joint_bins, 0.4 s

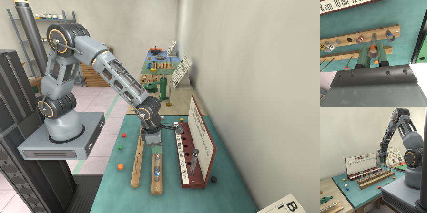R joints 20 25 108 5 37 -23, 504 -147 936, 18 0 -98, -2 -100 0, 21. Torso joints 493. Base. Camera 496 -596 1388, 3 87 -50, 100 -2 2

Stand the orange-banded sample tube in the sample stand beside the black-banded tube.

117 145 84 123 154 144 47 128 128 128 128
